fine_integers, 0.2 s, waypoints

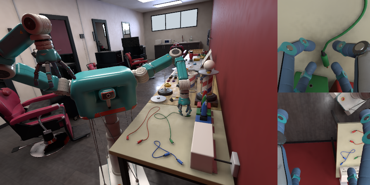R 365 -205 439, 0 0 -100, 0 100 0, 126, tips 0 -73 123, 72 0 123, 0 72 123, -72 0 123. L 263 507 37, 1 3 -100, -94 -34 -1, 40, tips 0 27 123, 26 0 123, 0 -27 123, -27 0 123. Base. Camera 1017 -28 574, -90 25 -37, 30 95 -9
36488,-20498,43853,21,-31380,24,12610,0,-7255,12322,7236,0,12328,0,7237,12328,-7237,0,12328,26309,50711,3734,-25522,17885,175,4008,0,2696,12291,2644,0,12298,0,-2652,12327,-2674,0,12275,0,0,0

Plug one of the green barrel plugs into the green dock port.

36475,-20497,43857,4,-31406,-2,12610,0,-7253,12323,7235,0,12329,0,7235,12329,-7235,0,12329,26872,50959,2357,-27479,14642,253,4022,0,2706,12290,2656,0,12293,0,-2664,12322,-2685,0,12269,16,3,0
